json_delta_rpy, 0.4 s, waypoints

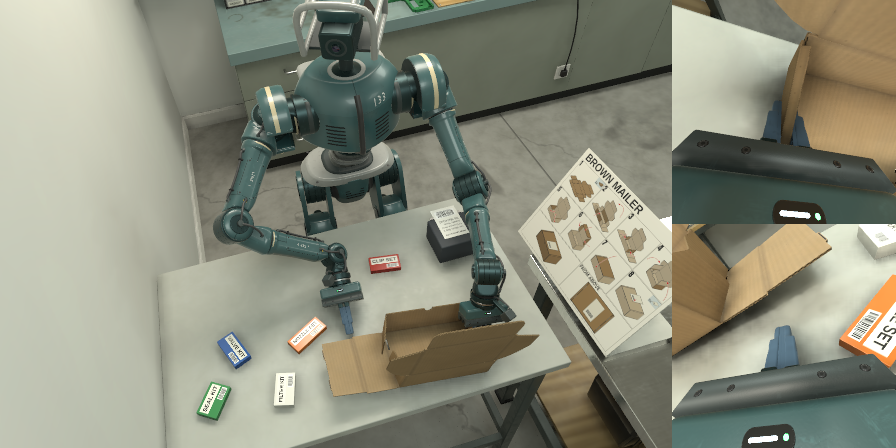R 515 -156 15, 89 -6 -46, -13 -98 -14, 0. L 661 151 32, 41 -16 -90, -4 -99 16, 9. Base. Camera 1217 -277 1284, -64 11 -76, 25 96 -8

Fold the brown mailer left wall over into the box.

{"right": {"position": {"x": 17.6, "y": -2.4, "z": 1.9}, "rotation": {"roll": 0.0, "pitch": 0.0, "yaw": 0.5}}, "left": {"position": {"x": -0.8, "y": -0.1, "z": -4.0}, "rotation": {"roll": 0.1, "pitch": -0.3, "yaw": 0.1}, "grip": 0.00}, "base": {"forward": 0.1, "left": 0.0, "turn_left": 0.0}}
